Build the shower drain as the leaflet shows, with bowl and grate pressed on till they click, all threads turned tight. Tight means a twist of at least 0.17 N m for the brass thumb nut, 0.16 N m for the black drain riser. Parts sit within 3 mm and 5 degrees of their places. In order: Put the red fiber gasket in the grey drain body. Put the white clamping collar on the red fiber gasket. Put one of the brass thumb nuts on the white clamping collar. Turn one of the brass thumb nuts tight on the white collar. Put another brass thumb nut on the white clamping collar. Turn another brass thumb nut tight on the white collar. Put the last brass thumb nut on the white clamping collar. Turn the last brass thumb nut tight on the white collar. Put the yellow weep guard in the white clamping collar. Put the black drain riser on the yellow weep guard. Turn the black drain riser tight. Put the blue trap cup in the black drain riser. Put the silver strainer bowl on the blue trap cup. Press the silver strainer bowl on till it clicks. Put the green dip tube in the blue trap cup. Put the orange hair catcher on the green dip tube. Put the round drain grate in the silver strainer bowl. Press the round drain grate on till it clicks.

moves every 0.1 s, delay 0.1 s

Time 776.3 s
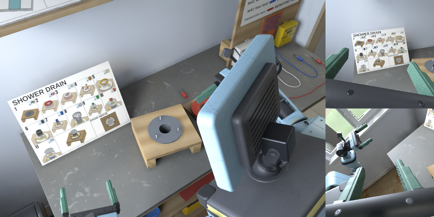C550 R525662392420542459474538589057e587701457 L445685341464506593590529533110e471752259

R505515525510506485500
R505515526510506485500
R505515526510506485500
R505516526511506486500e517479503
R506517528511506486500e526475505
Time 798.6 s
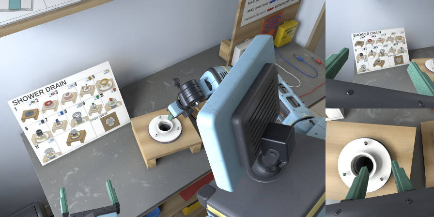C550 R510732442475592529576501565042e590693458 L445685341464506593590529533110e470752259

R548496523501485496500
R548499524503485496500e557500507
R548501524505486496500e557500503
R549502525506487495500e555503499
R549503525507487494500e552504495
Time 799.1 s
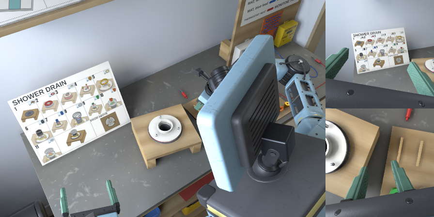C550 R539731457473592527552490585042e627694463 L445685341464506593590529533110e470752259

R548505525507486492500e549504492
R549506525507486491500e548505489
R549508524505487489500e545503487
R549509523502487488500e539504486
R549511523499487488500e536504484
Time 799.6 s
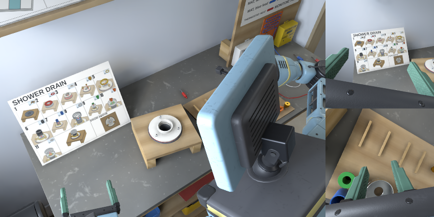C550 R564734469480593532528475593042e648696458 L445685341464506593590529533110e470752259

R549513522497486488500
R548514521496486489500
R547517520493486490500
R544519519492486491500
R541522517491486492500
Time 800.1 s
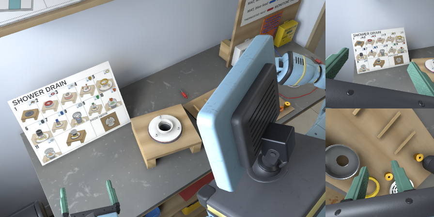C550 R592743481493598518495481598042e668699447 L445685341464506593590529533110e470752259

R536526514489486493500
R530528512489487495500
R520525507492490497500
R510519502494493498500
R503510500
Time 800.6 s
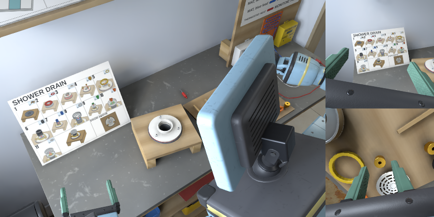C550 R606756486499600500474499596042e671701445 L445685341464506593590529533110e470752259

hold
hold
hold
R500506501
R499513501
R499515500
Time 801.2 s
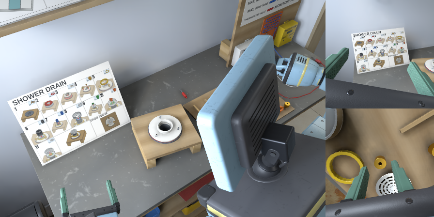C550 R606758487499600500473500596042e671702445 L445685341464506593590529533110e470752259

R500513500
hold
R500502500
hold
hold
R500500500500500500460
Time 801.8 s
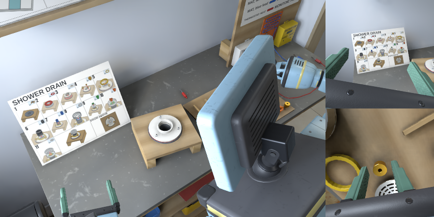C550 R606763487499600500473500596042e670702445 L445685341464506593590529533110e470752259

R500500500500500500460
R500500500500500500460
hold
hold
hold
R500494500500499500500
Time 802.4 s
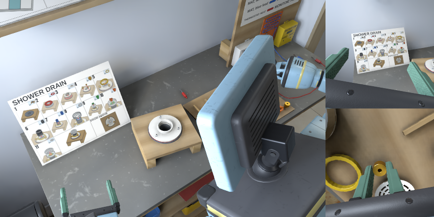C550 R606763487499600500473500596024e670702445 L445685341464506593590529533110e470752259

R499485500500496500500
R493475498500492500500
R484468495500487500500
R476467492500483499500
R469471490499482499500e479494515
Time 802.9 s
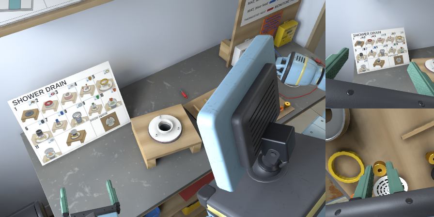C550 R601751485499600500458499591024e667701448 L445685341464506593590529533110e470752259

R465476489499482500500e477493515
R463479488500482500500e475492515
R462482487500481500500
R461484487500481500500
R460486487500482500500
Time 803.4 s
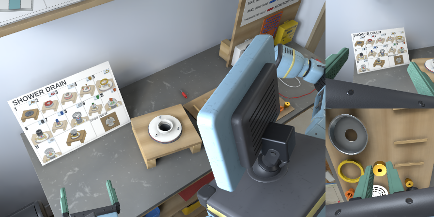C550 R581739479500600499429500571024e652697456 L445685341464506593590529533110e470752259

R459487487500482500500
R459488487500482500500
R460489487500482501500
R459491486500482501500e462492507
R459492486500482500500e461492505
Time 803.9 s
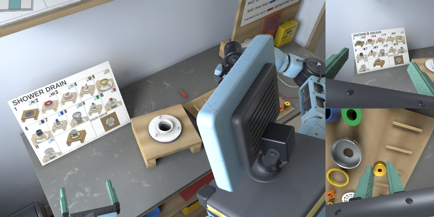C550 R559733471499600499409500542024e631694462 L445685341464506593590529533110e470752259

R459493486500481500500e460493503
R458494486500481501500e460494501
R458495487500482500500e460496499
R459496486500482500500e459497497
R459496486500482500500e459494494
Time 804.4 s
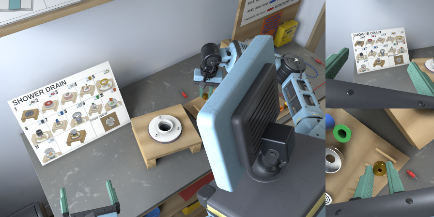C550 R539730465500600499401500511024e613691463 L445685341464506593590529533110e470752259

R458496486501482501500
R458499486501482501500
R458502486500481500500
R458502486500481500500
R459504486500482500500
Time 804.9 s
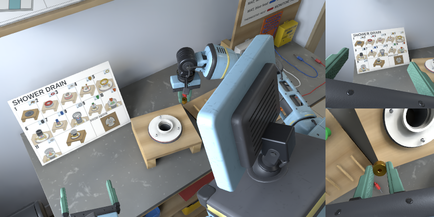C550 R515729457500600499403500476024e591689457 L445685341464506593590529533110e470752259

R461508487500482501500
R462512487500482501500
R470515490501485500500
R482516494501489500500
R492512498500493501500
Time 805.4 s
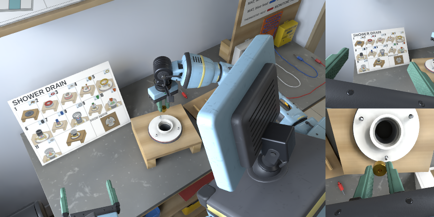C550 R495734450500600499416499446024e571691447 L444685341464506593590529533110e470752259

R498506500
hold
hold
hold
R500503499
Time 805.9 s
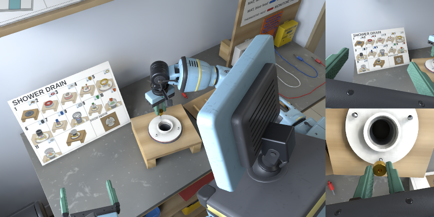C550 R493738449499600499420499441024e569693446 L445685341464506593590529533110e470752259

R499507499
R499508500
R500506500
R500504500
hold
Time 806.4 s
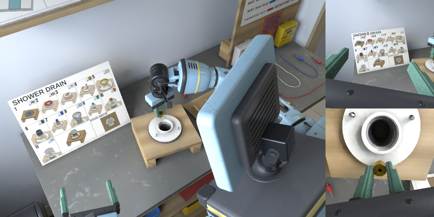C550 R493741449499600499420499441024e569694447 L445685341464506593590529533110e470752259

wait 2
R500501500
R500503500500502499500
R500503500500514499500
R500501500500528500500
R500501500500540500500
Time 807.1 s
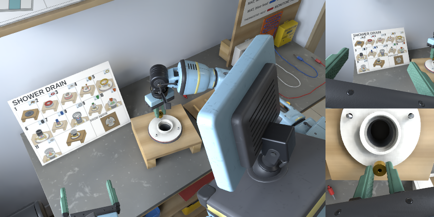C550 R493742449500600499412499453024e569695446 L445685341464506593590529533110e470752259

R500501500500548500500
R500501500501552500500
R500501500501553500500
R500501500500553500500
R500501500500553501500
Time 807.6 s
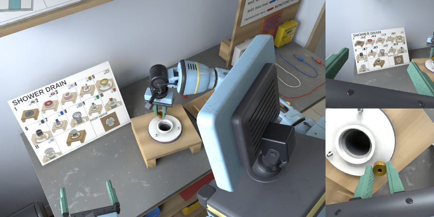C550 R492742449500600499410501543024e569695446 L445685341464506593590529533110e470752259

R500501499500553500500
R500501499500553500500
R500501499501553500500e501497500
R500501499500553500500
R500501499500553500500
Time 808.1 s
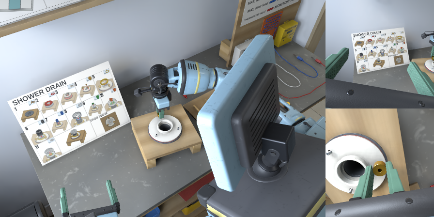C550 R492742449500600498488501599024e569695446 L445685341464506593590529533110e470752259

R500501499500552500500
R500501499500552500500
R500501499501553500500
R500502499501553500500
R500502499500553500500
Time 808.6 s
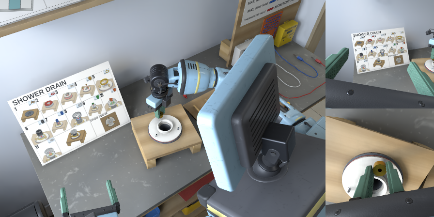C550 R492742449499600498571502571024e569695446 L445685341464506593590529533110e470752259

R500502499500553500500
R500502499500553500500
R500502499500553500500e501497500
R500502499500553500500
R500502499500553500500
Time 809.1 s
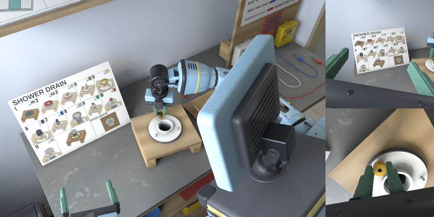C550 R492742449499600499598500478024e569694446 L445685341464506593590529533110e470752259

R500502499500551500500
R500502499500543501500
R500502499500533501500
R500501499500518500500
hold
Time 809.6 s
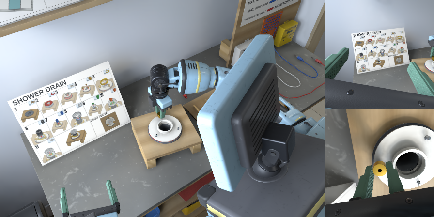C550 R493742449499600499548500412024e569693447 L445685341464506593590529533110e470752259

hold
R500502499500500500511
hold
hold
R500499501
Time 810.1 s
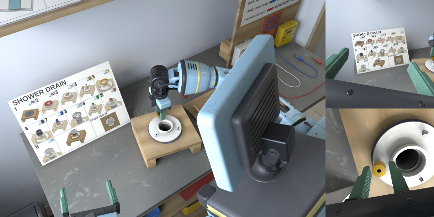C550 R492742449499600499543499410035e569694447 L445685341464506593590529533110e470752259

R500499501
hold
R500498500500497500500
R500498500500485500500
R500499500500471500500
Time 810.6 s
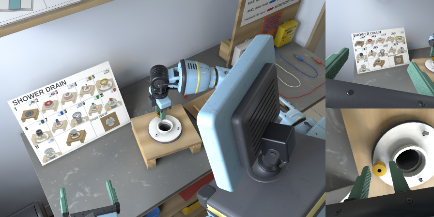C550 R493742449499600499548499412035e569693447 L445685341464506593590529533110e470752259

R500500500500458500500
R500500500500450500500
R500500500500446499500
R500501500500445499500
R500501500500445500500
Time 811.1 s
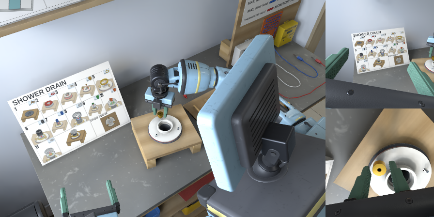C550 R492742449500600499599500490035e569694446 L445685341464506593590529533110e470752259

R500500500500445500500
R500500500500445500500
R500500500499445500500
R500500500499445500500
R500500500500446500500
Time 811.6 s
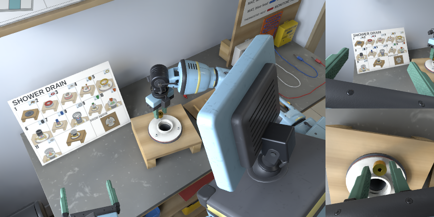C550 R493742449499600498559502581035e569695447 L445685341464506593590529533110e470752259

R500500499500445500500
R500500499500445500500
R500500500500445500500
R500500501500445500500
R500500500500445500500
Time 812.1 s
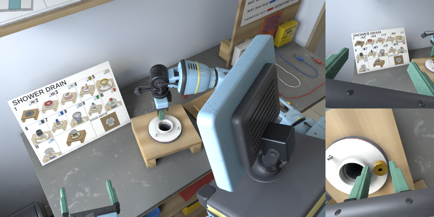C550 R493742449499600498460501592035e569695447 L445685341464506593590529533110e470752259

R500500500500445500500
R500500500500446500500
R500500500500446500500
R500500500500445500500
R500500500500445500500
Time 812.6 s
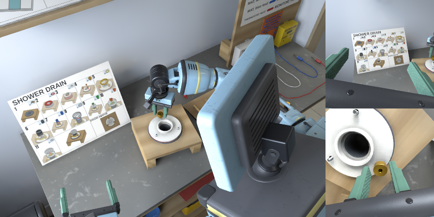C550 R493742449499600499401500512035e569695447 L445685341464506593590529533110e470752259

R499500500500445499500
R499500500500445499500
R500500500500445500500
R501500500500447500500
R500500500500455500500
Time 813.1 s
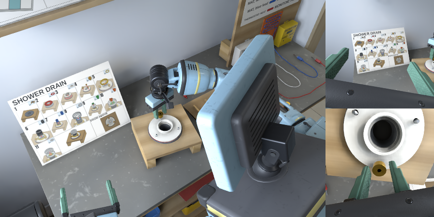C550 R493742449499600499439499421035e569695447 L445685341464506593590529533110e470752259

R500500500500466500500
R500500500500482500500
R500500500500494499500
hold
hold
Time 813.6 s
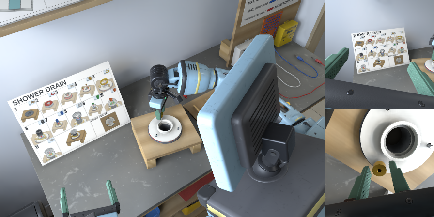C550 R492742449500600499468499405035e569695446 L445685341464506593590529533110e470752259

hold
R500499500500500501465
hold
hold
hold
R500500500500503500500
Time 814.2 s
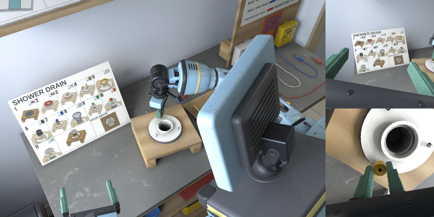C550 R493741449499600499467499405024e569695447 L445685341464506593590529533110e470752259

R500500500500515500500
R500500500500529500500
R500500500500542500500
R500500500500550500500
R500500500500554501500
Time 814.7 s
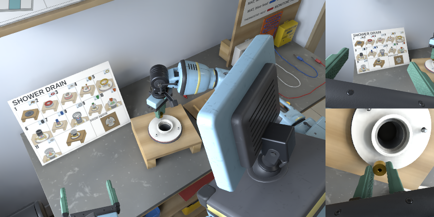C550 R493742449499600499433499426024e569695446 L445685341464506593590529533110e470752259

R500500500500555501500
R500500500500555500500e499497499
R500500500500555500500
R500501500500555501500
R500501500500555501500
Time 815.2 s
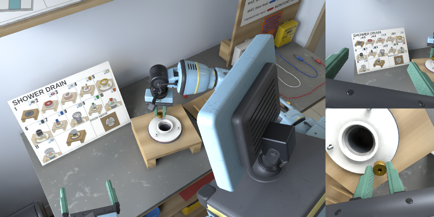C550 R492742449500600499402500520024e569695446 L445685341464506593590529533110e471752259

R500501500501555500500
R500501500501555500500
R500501500500555500500
R501501500500555501500
R501501500501554501500
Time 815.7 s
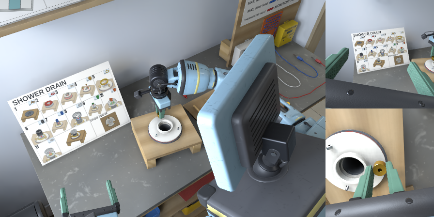C550 R492742449500600499468501595024e568695446 L445685341464506593590529533110e471752259

R501501500501555500500e499495500
R501501500500555500500
R501501500500555500500
R501501499500555499500
R501501499500555499500
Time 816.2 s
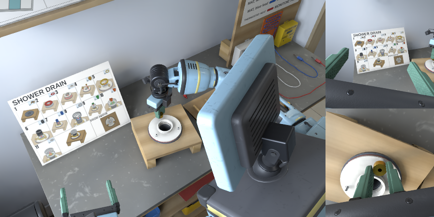C550 R492742449499600499573502568024e569694446 L445685341464506593590529533110e470752259

R500501499500554500500
R500501499500554500500
R500501499500555500500
R500501499500555500500
R500501499500555500500
